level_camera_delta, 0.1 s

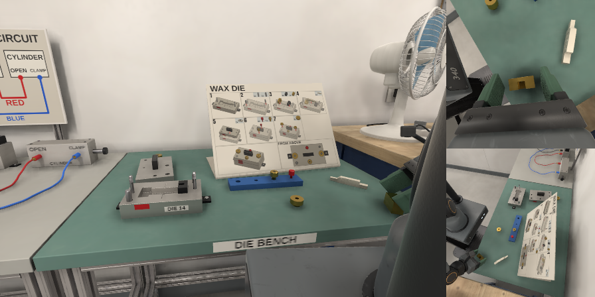R 376 238 424, -68 69 23, 32 0 95, 66. Base. Camera 276, 0 30 95, 100 1 0

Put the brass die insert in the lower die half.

R500500500500500500463 B500500500
